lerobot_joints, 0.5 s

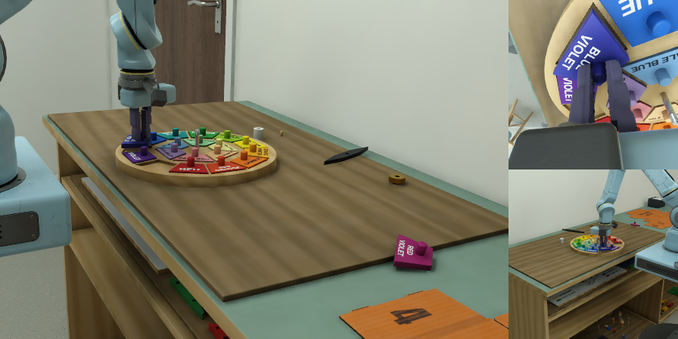R joints -17 36 17 131 -40 20 -47, 387 197 822, 0 0 -100, 96 29 0, 11. Torso joints 495. Base. Camera 3 -894 1126, 48 82 -31, 87 -50 4
{"j1.pos": -17.4, "j2.pos": 35.9, "j3.pos": 17.0, "j4.pos": 130.7, "j5.pos": -40.3, "j6.pos": 20.3, "j7.pos": -46.6, "grip.pos": 16, "t1.pos": 494.7, "forward.pos": 0.0, "left.pos": 0.0, "turn_left.pos": 0.0}

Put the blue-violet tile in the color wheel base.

{"j1.pos": -19.4, "j2.pos": 37.8, "j3.pos": 14.5, "j4.pos": 130.7, "j5.pos": -41.3, "j6.pos": 17.4, "j7.pos": -44.6, "grip.pos": 0, "t1.pos": 494.7, "forward.pos": 0.0, "left.pos": 0.2, "turn_left.pos": 0.0}
